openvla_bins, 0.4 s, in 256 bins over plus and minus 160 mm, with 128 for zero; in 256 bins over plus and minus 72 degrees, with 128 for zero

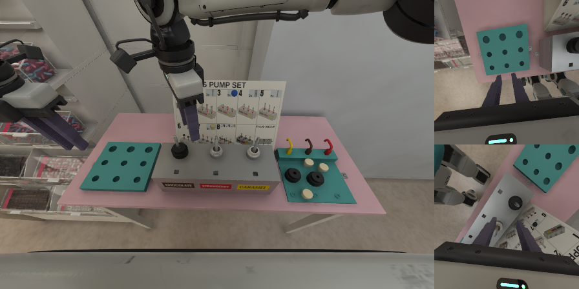R -73 -45 400, 0 61 79, -44 -71 55, 56. L -384 0 391, 0 61 79, 100 2 -2, 28. Base. Head 0 52. Camera 515, 0 -61 -79

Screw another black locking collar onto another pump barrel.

204 134 124 128 95 85 112 128 128 128 128 128 128 55 128 128 128 128 128
